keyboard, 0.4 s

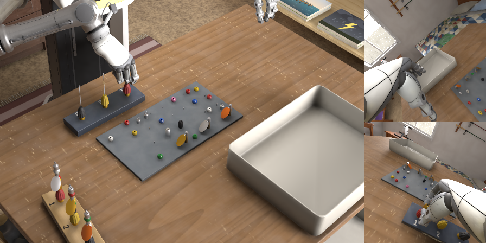R -108 1125 1337, 14 98 10, 67 -2 -75, 1, tips 18 38 122, 19 64 124, 7 48 72, -10 45 64. L 215 880 1364, 0 100 0, -56 0 83, 104, tips 9 10 133, 25 -112 135, 6 -113 135, -11 -113 131. Camera 1203, 3 69 72, 100 -5 0

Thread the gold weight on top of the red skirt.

R> f6 x1
